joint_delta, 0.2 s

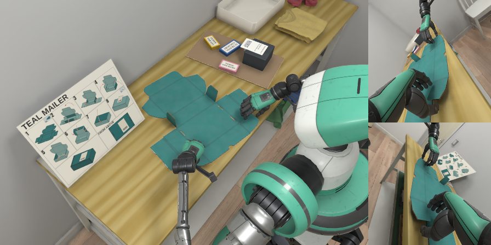R joints 14 79 -31 128 84 -33 -36, 398 -183 29, 21 10 -97, 39 90 17, 48, tips 15 15 124, 21 78 125, 4 78 125, -12 79 122, -28 81 109. L joints 9 60 -20 129 70 -50 -34, 405 148 33, 22 -8 -97, -36 92 -16, 48, tips 15 -15 125, 21 -78 126, 4 -78 126, -12 -79 122, -27 -81 109. Torso joints 230. Base. Camera -33 614 1149, 43 -40 -81, -67 -74 1

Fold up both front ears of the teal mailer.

R523440485517393460592501t500500500m500500500r500500500 L535451457505436476546500t500500500i500500499m500499500r500500500 B500500500
